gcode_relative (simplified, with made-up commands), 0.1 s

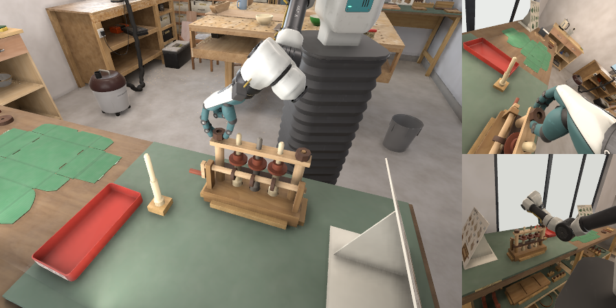R 511 -463 236, 1 0 -100, -40 -92 0, 26, tips 16 28 124, 24 67 125, 6 70 125, -9 40 61, -21 39 55. Base. Camera 1037 -431 607, -76 0 -65, -1 100 1

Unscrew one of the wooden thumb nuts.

G91 G1 X-0.6 Y-0.4 Z1.0 A0.0 B0.0 C6.0 S10.4
M100 (index) -0.4 0.9 -0.1
